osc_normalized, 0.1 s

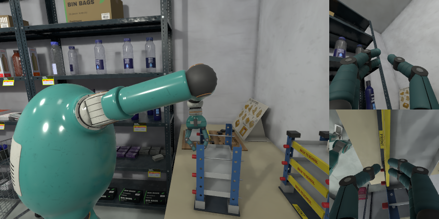R 387 -356 194, -13 -17 -98, 53 -84 7, 14, tips 0 -15 144, 12 15 146, -12 16 147. L 286 248 321, 50 -25 83, -5 -96 -27, 13, tips 0 15 145, 12 -15 146, -12 -15 146. Base. Camera -240 -808 539, 67 71 -21, 72 -70 -3

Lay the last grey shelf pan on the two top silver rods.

[-0.035, 0.112, 0.027, 0.006, -0.027, -0.021, 0.74, 0.000, 0.000, 0.000, 0.000, 0.000, 0.000, 0.000, 0.000, 0.000, 0.000, 0.000, 0.000, 0.000, 0.000, 0.000, 0.80, 0.000, 0.000, 0.000, 0.000, 0.000, 0.000, 0.000, 0.000, 0.000, 0.000, 0.000, 0.000]
